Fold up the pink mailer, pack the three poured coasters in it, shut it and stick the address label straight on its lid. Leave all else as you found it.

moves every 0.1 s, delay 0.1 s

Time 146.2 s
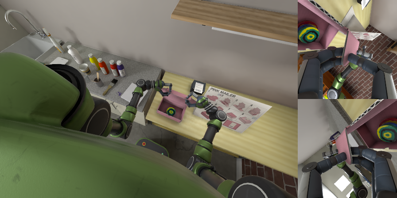C562 R569674340430547554507580440000t500491628i512507629m488506630e560655229 L541674354585547477552420531000t500508628i512492629m488493630e458655280

R499512498521501486500 L499513498524498492500
R499511498521501487500 L499512498524498492500
R499511498521502487500 L499512499524498491500
R500511499521502487500 L500512500523498492500
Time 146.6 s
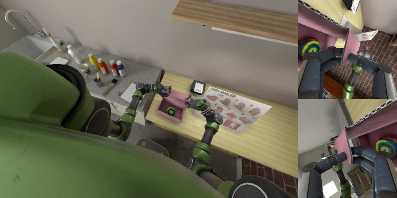C562 R569677339438543565520590460000t500491628i512507630m488507630e558655226 L541677353590543490543410508000t500508628i512492630m488493630e456655276

R501512501521502486500 L500513501523498492500
R501512501521502486500i500497498m500491494 L501513502523498492500
R501511502521503487500 L501512502523497492500m500509494
R501511502521503487500 L501512502524497492500
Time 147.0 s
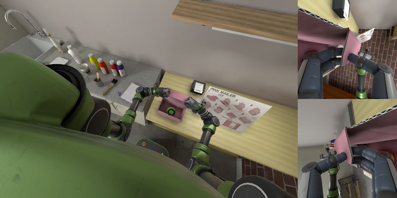C562 R569681340445535576534592482000t500491628i512508630m488507630e558655226 L542680354594534502534407485000t500509628i512492630m488493630e457655277

R501511502520503487500 L501512502524497492500
R500509500518502488500 L500510501521498493500
R497503493507501495500 L497504494508499497500
R493495485495500503500t500507496m500490493 L493496485494500502500
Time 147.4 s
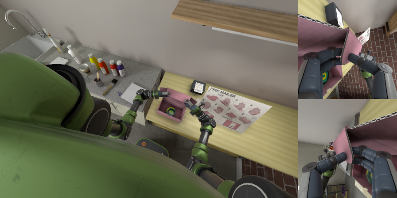C562 R570683341451524584547588502000t500491628i512508630m488507630e559655228 L542683355596523512526412461000t500509629i512492630m488493630e457655279

R489490478485499510500 L490490478482501506500
R488486475481499513500t500506497i500497498m500492494 L488487475478501507500t500494497i500503498m500508495
R489486478480499514500t500502499i500499499m500497498 L489486479476501507500t500498499i500501499m500503498
R492486484479499515500t500499500i500501500m500501500 L492487484476501507500t500501500i500499500m500499500
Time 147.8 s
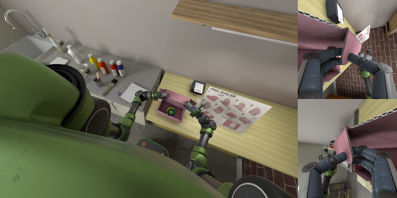C562 R567681335449528581541591494000t500491628i512508630m488507629e555656222 L539681349596528508529409471000t500509628i512492630m488493630e455656271

R495487490479499514500t500497500i500502500m500503501 L495487490476501508500t500503500i500498500m500497501
R497487493480499514500t500499500i500500499m500501501 L496488493476501508500t500501500i500500499m500499500
R501489494482500513500t500498500i500501499m500502500 L495489498478501507500t500501500i500499499m500498500
R506491495484500512500t500496500i500504500m500504500 L493491501480500505500t500504500i500496500m500496500
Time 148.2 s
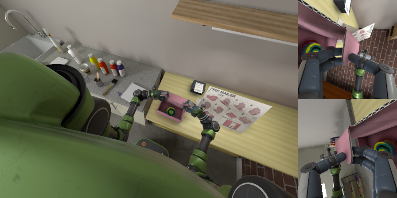C562 R565678331443537574528593475003t500489628i512510631m488509630e552656218 L537678345593536500536407493003t500511629i512490631m488492630e453656266

R510492495486500512500t500490501i500510500m500510500 L490493505482500503500t500511500i500491500m500490500
R514494496487500512500t500496501i500505500m500505500 L488494508483500503500t500506500i500496500m500495500
R522495493487500513500t500491500i500509500m500510500 L480496513482500503500t500509500i500491500m500490500
R531497489485501514500t500494500 L473497517480499503500t500505501
